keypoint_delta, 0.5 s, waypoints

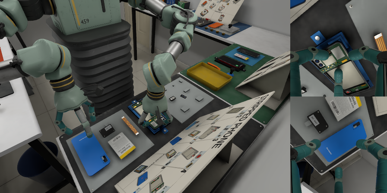R -202 427 290, 18 95 -27, -33 -20 -92, 79, tips 0 -48 146, 41 24 146, -41 24 146. L 38 500 370, 0 100 0, -80 0 -60, 42, tips 0 29 133, 25 -15 133, -25 -15 133. Base. Camera 517, 1 70 72, 100 -1 0

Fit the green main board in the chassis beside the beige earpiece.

R500500501499499495502500503t500500500i500500499m500500499 L506493504500494470508502474i500500499m500500500 B500500500
